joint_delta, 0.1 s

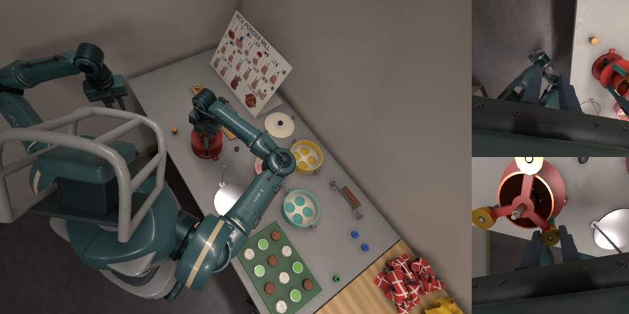R joints 89 13 -83 94 -90 97 -99, 423 12 187, 1 0 -100, 0 -100 0, 27. L joints 119 72 -86 128 117 -108 -74, 301 281 311, 0 0 -100, 71 -70 0, 25. Torso joints 385. Base. Camera 9 -249 1020, 42 13 -90, 46 -88 9

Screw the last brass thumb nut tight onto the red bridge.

R498501500500499499759491 B500500500
